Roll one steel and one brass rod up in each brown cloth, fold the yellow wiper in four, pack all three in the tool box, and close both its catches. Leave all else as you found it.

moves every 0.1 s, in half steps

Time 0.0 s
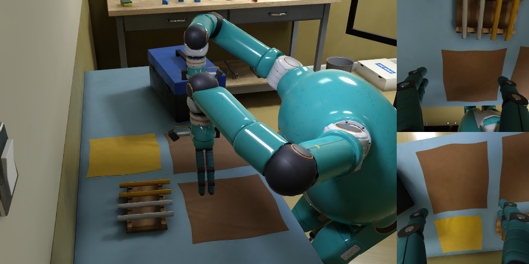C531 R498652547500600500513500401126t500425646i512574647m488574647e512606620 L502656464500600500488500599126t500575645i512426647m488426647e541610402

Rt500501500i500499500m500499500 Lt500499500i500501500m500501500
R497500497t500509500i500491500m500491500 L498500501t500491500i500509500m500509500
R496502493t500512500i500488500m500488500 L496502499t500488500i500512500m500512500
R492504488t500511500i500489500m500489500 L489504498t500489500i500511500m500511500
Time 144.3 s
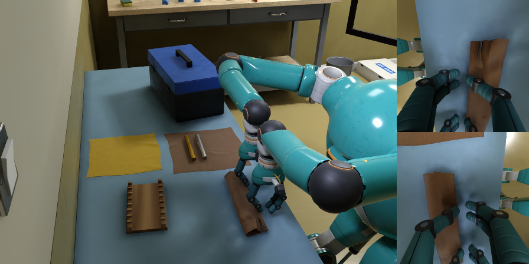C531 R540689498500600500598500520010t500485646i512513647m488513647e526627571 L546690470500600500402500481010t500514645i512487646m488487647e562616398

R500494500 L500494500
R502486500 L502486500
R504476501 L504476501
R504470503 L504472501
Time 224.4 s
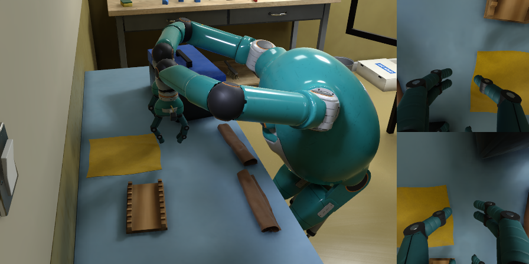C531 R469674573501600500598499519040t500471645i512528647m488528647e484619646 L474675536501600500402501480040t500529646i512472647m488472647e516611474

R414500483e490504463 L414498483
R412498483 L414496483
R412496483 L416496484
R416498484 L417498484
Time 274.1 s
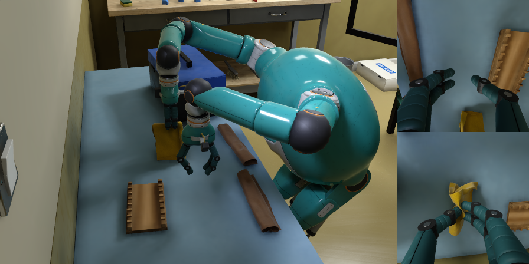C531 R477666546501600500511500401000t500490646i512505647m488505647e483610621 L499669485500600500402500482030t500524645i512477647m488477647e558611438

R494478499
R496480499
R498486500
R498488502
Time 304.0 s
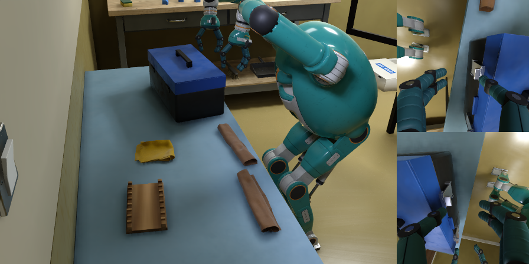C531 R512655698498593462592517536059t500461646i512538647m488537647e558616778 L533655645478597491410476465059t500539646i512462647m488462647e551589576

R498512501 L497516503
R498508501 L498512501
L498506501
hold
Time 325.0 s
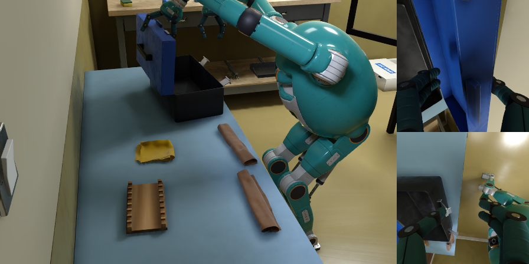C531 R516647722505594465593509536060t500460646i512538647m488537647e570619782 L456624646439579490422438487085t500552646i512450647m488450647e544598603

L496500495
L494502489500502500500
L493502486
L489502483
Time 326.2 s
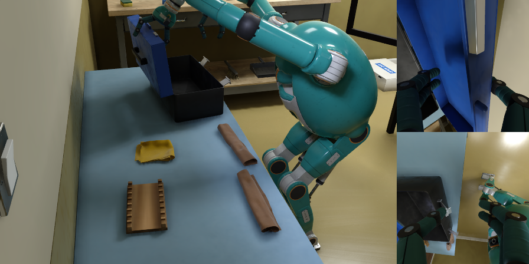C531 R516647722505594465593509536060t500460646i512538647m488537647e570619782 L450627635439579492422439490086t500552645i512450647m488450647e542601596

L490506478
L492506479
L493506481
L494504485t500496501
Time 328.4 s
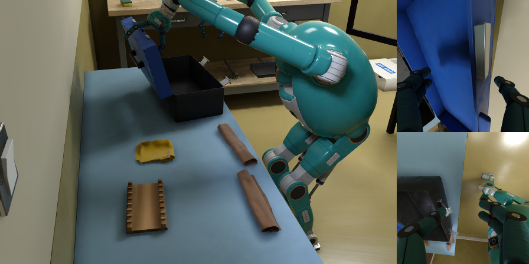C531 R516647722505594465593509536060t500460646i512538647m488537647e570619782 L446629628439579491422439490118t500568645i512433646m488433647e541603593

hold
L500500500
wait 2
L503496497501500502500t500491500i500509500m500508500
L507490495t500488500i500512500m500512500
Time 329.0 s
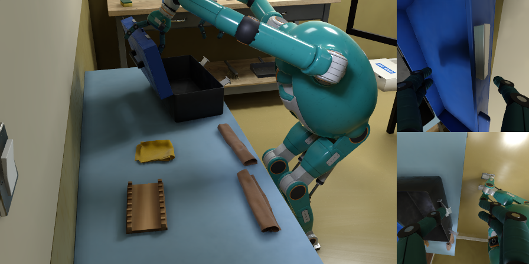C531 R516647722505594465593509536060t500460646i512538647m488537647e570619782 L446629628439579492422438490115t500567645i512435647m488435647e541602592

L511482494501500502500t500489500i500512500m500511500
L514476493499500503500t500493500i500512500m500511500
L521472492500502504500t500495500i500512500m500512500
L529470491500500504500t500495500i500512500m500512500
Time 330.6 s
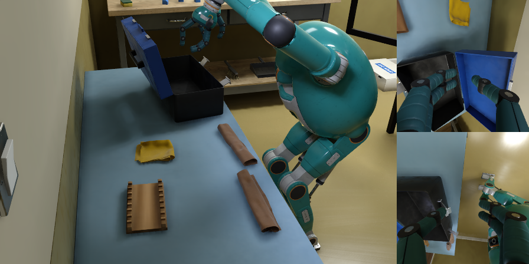C531 R516647722505594465593509536060t500460646i512538647m488537647e570619782 L491622608451587493414450487027t500525645i512481646m488481646e560591553

L515540431501500480500t500486496i500509497m500508497
L499546423501500480500t500499500i500498500m500498500
L490548422504500482500t500503501i500496501e515526460
L490550422504500482500
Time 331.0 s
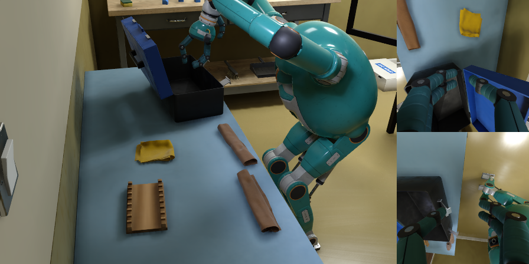C531 R516647722505594465593509536060t500460646i512538647m488537647e570619782 L492632591463593495408463486023t500521645i512481646m488481646e563597544

L492548422502500482500
L492550420502500482500
L490548422502500482500
L490548422502500482500
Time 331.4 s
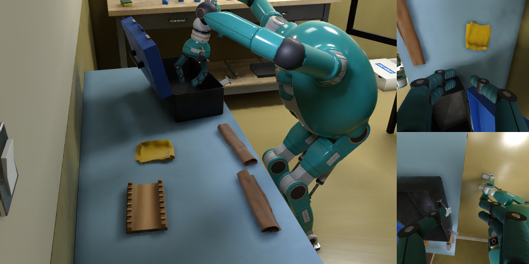C531 R516647722505594465593509536060t500460646i512538647m488537647e570619782 L490643575476597496404476486026t500522645i512479646m488479646e565604537

L489548425502500482500
L489548430503500484500
L484554444503500486500
L479558461501500487500
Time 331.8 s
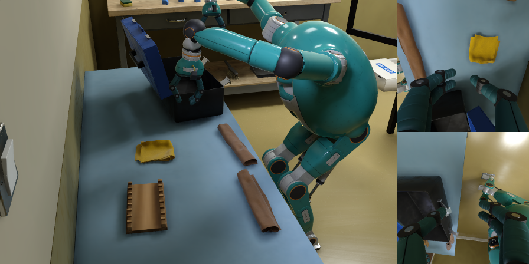C531 R516647722505594465593509536060t500460646i512538647m488537647e570619782 L488654561488599499402488486026t500522645i512479646m488479646e564610535

L474560476500500489500
L472556483501500491500
L475550484501498491500
L480546486500498494500
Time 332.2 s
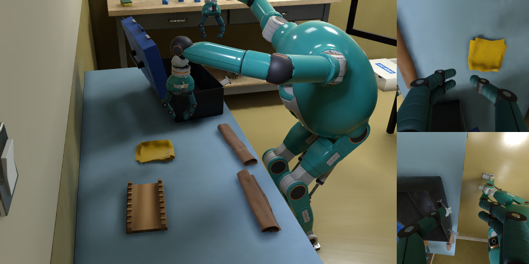C531 R516647722505594465593509536060t500460646i512538647m488537647e570619782 L483665557495600500401495485026t500522645i512479646m488479646e558616539

L481540490500500494500
L483534489
L486528492500500496500
L489524493
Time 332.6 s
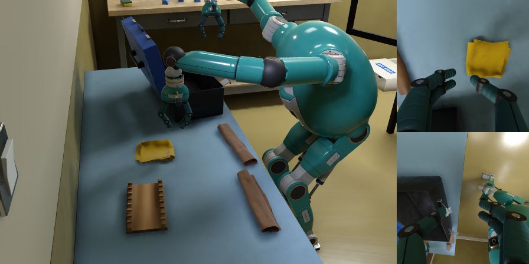C531 R516647722505594465593509536060t500460646i512538647m488537647e570619782 L479673555499600500401499485026t500522645i512479646m488479646e554620542

L492516496499500498500
L494510496
hold
hold
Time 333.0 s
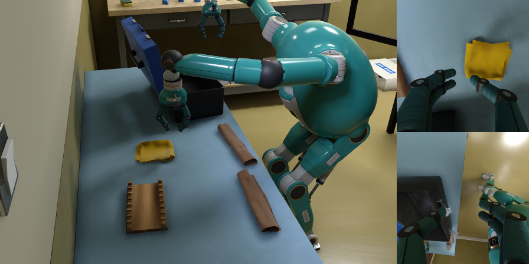C531 R516647722505594465593509536060t500460646i512538647m488537647e570619782 L478675554500600500401500485026t500522645i512479646m488479646e553621543

L500500500
hold
L500502500
L500506500
L497512499
L495524498501500502500
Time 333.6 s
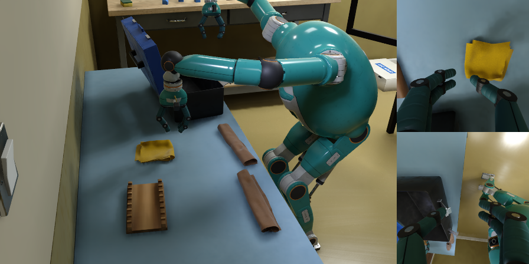C531 R516647722505594465593509536060t500460646i512538647m488537647e570619782 L478677554500600500401499485026t500522645i512479646m488479646e553622543

L495532498
L497536497499500503500e501510497
L495538498499500503500e500510496
L495538498e501516497
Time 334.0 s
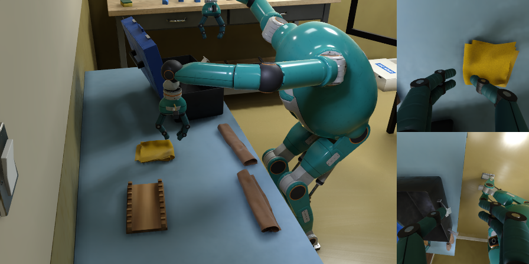C531 R516647722505594465593509536060t500460646i512538647m488537647e570620782 L477684554498600499401498485026t500522645i512479646m488479646e553625542

L495534498501500502500e501514497
L497534497501500502500
L497526499
L500522500
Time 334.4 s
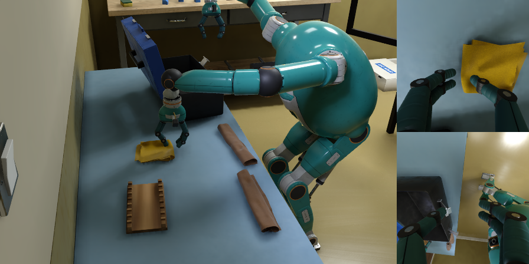C531 R516647722505594465593509536060t500460646i512538647m488537647e570619782 L477691553497600500401497485026t500522645i512479646m488479646e552628542

L500516500
L499512498
L499508498
L500504500
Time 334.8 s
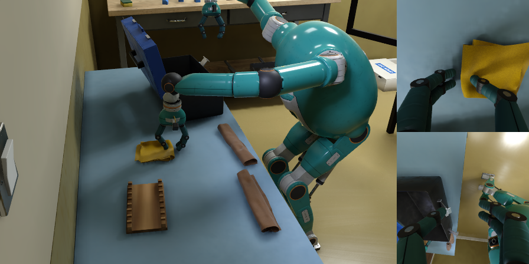C531 R516647722505594465593509536060t500460646i512538647m488537647e570619782 L476694553497600500401497485026t500522645i512479646m488479646e552629542

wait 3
L500502500
L500504500
hold
hold
Lt500496500i500504500m500504500
hold
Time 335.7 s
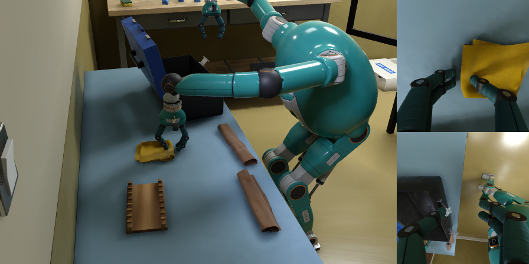C531 R516647722505594465593509536060t500460646i512538647m488537647e570619782 L476694553496600500401496485023t500521645i512481646m488481646e552629541

Lt500496500i500504500m500505500
Lt500496500i500504500m500505500
Lt500496500i500504500m500504500
Lt500495500i500504500m500505500
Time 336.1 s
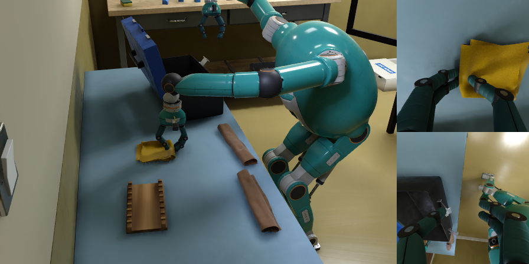C531 R516647722505594465593509536060t500460646i512538647m488537647e570619782 L476694553496600500401496485014t500517645i512485646m488486646e552629541

Lt500495500i500505500m500505500
Lt500495500m500505500
Lt500495500i500505500m500505500
Lt500495500i500505500m500505500
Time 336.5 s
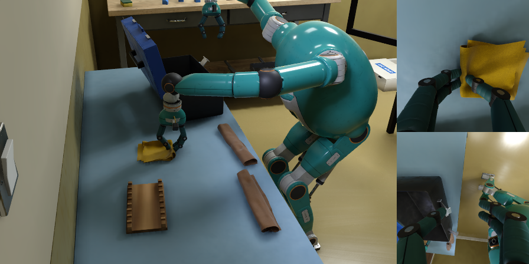C531 R516647722505594465593509536060t500460646i512538647m488537647e570619782 L476694553496600500401496485006t500513646i512490647m488490647e552629541

Lt500494500i500505500m500505500
Lt500499499i500505500m500506499
Li500505500m500502499
Li500506500
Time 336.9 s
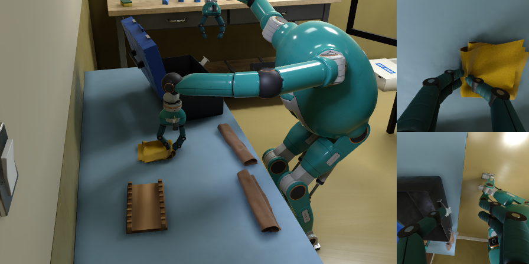C531 R516647722505594465593509536060t500460646i512538647m488537647e570619782 L476694553496600500401496485004t500514646i512495647m488491648e552629541

Lt500498499i500503500m500503499
Lt500490497i500505497m500509497
Lt500483493i500510494m500515494
Lt500478489i500514491m500519491
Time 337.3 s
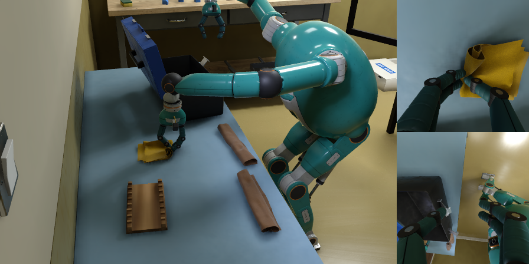C531 R516647722505594465593509536060t500460646i512538647m488537647e570619782 L476694553496600500401496485000t500510645i512497646m488493647e552629541

Lt500480489i500515492m500518491
Lt500481490
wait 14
L500500500
L502494499498500501500
L502484499499500503500
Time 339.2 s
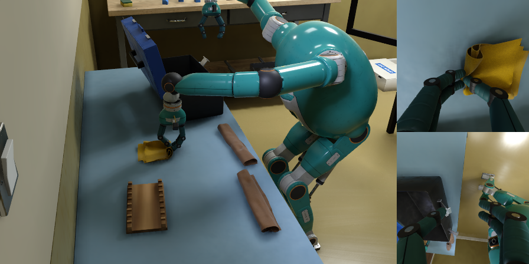C531 R516647722505594465593509536060t500460646i512538647m488537647e570619782 L477693553496600499401496485000t500509644i512497646m488496646e553629541

L504474499500500504500
L504464500500500504500
L507458502500500504500
L507456502500500504500
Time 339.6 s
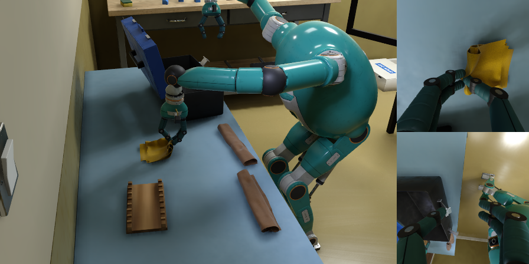C531 R516647722505594465593509536060t500460646i512538647m488537647e570619782 L477686553493600499401493485000t500509644i512497646m488497646e555625539

L507456502
L508456504499502503500
L510460503500502504500
L510464503
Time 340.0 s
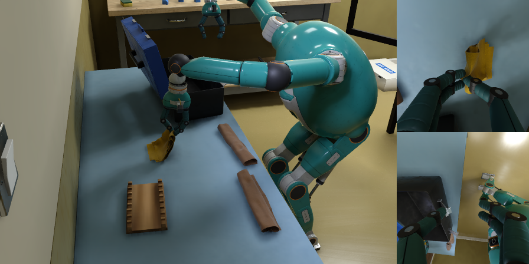C531 R516647722505594465593509536060t500460646i512538647m488537647e570619782 L479678554491600498401491486000t500509644i512497646m488497646e558621537

L510464503501502502500
L508468505
L508468504501502502500
L507470502499502503500
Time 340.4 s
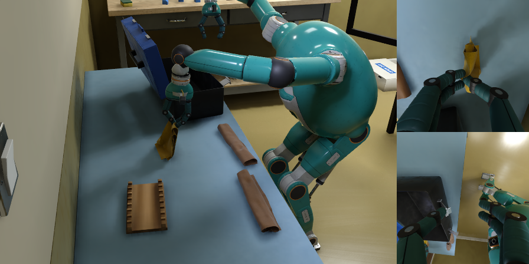C531 R516647722505594465593509536060t500460646i512538647m488537647e570619782 L481671555489599499401489487000t500509644i512497646m488497646e560618536

L507474502
L508476504500502500500
L506478504501502502500
L505480502501502502500
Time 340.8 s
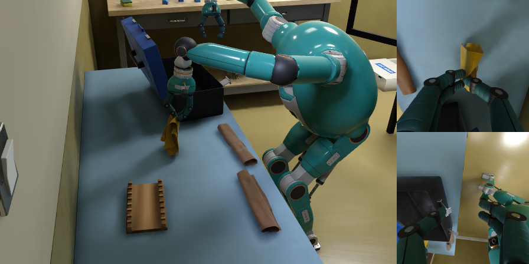C531 R516647722505594465593509536060t500460646i512538647m488537647e570619782 L482664555487599499401487489000t500509644i512497646m488497646e561615536

L504482500
L504484500500502500500
L503486501
L503488501
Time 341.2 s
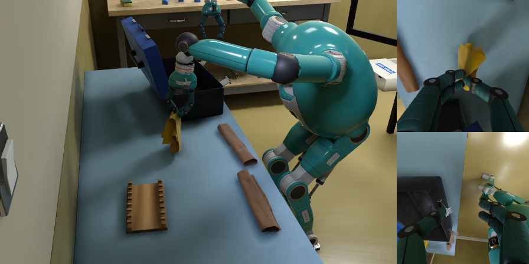C531 R516647722505594465593509536060t500460646i512538647m488537647e570619782 L483661555487599499401487490000t500509644i512497646m488497646e562614535

L503490501
L503494501
L503496501
L500498500499500503500
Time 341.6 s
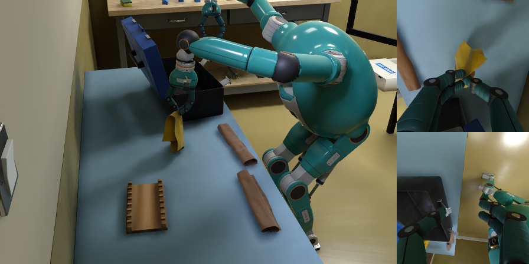C531 R516647722505594465593509536060t500460646i512538647m488537647e570619782 L483659555487599499401487490000t500509644i512497646m488497646e562613535

L500498500
L500500500500502500500
hold
hold
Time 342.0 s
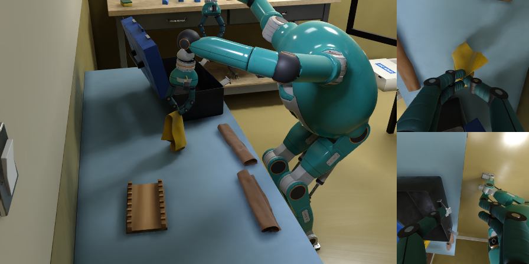C531 R516647722505594465593509536060t500460646i512538647m488537647e570619782 L483659555486599499401486491000t500509644i512497646m488497645e563613535

hold
hold
hold
hold
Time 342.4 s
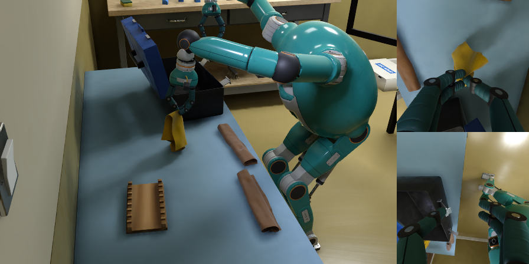C531 R516647722505594465593509536060t500460646i512538647m488537647e570619782 L483659555486599499401486491000t500509644i512497646m488497645e563613535

hold
hold
hold
hold
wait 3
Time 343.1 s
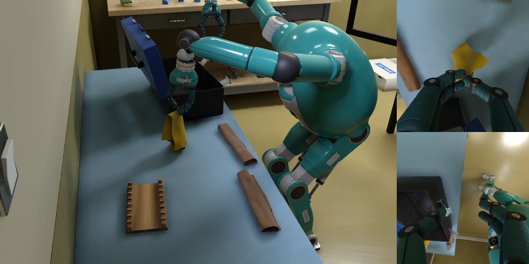C531 R516647722505594465593509536060t500460646i512538647m488537647e570619782 L483659555486599499401486491000t500509644i512497646m488497645e563613535

hold
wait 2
Lm500513493
hold
hold
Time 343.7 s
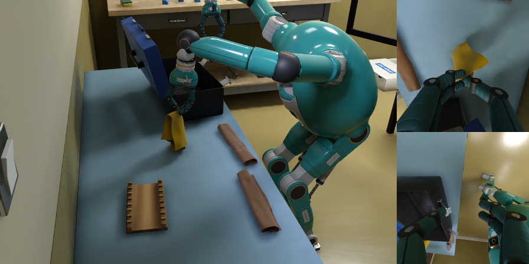C531 R516647722505594465593509536060t500460646i512538647m488537647e570619782 L483659555486599499401486491000t500509644i512497646m488497645e563613535

L501496502
L504492505500502500500
L506486511500506500500
L507482512500508500500
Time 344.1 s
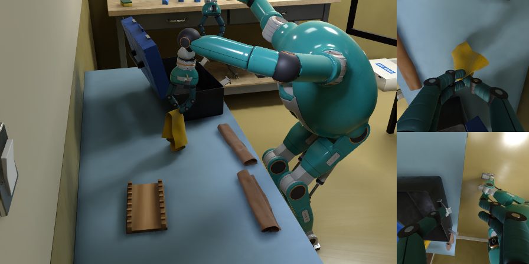C531 R516647722505594465593509536060t500460646i512538647m488537647e570619782 L484658557486599499401486493000t500509644i512497646m488497645e563613535

L507478514500508500500
L511474517500510500500
L514468520500512500500e506478504
L515464522500514500500
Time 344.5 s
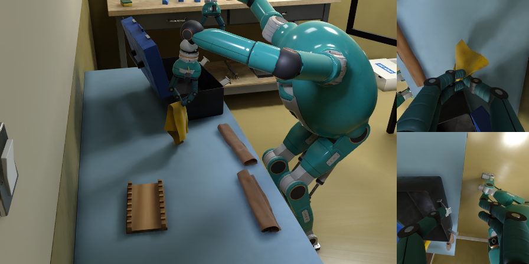C531 R516647722505594465593509536060t500460646i512538647m488537647e570619782 L486653560486599500401486499000t500509644i512497646m488497645e564610536

L516460526500516500500
L517458530500518500500
L521452533500520500500
L521448535500522500500
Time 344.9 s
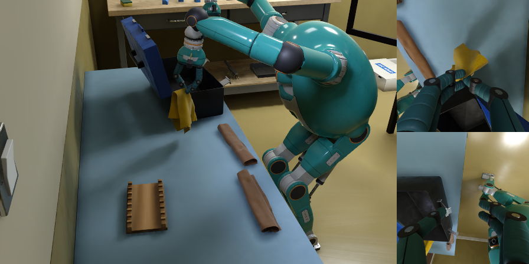C531 R516647722505594465593509536060t500460646i512538647m488537647e570619782 L490643566486599502402486513000t500509644i512497646m488497645e565606537

L522446537499522498500
L521450539499522498500
L517460545500522500500
L515470552503522501500
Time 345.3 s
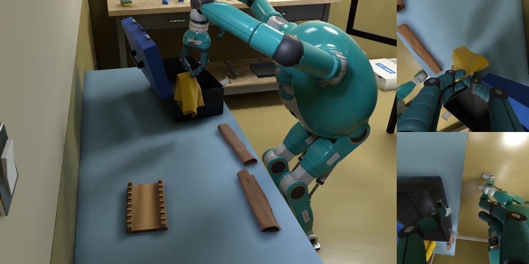C531 R516647722505594465593509536060t500460646i512538647m488537647e570619782 L494632575486599504405486529000t500509644i512497646m488497645e564601540

L513484559503522501500
L513492563501522502500
L512496566501522502500
L511496569503522501500
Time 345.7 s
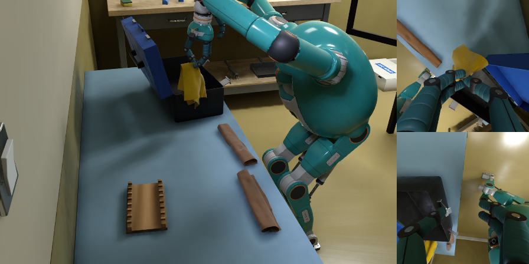C531 R516647722505594465593509536060t500460646i512538647m488537647e570619782 L497630589486599507412485544000t500509644i512497646m488497645e562600544

L510496567503520501500
L511498569501522504500e488490524
L511498569501522504500e488488526
L510498567503522501500
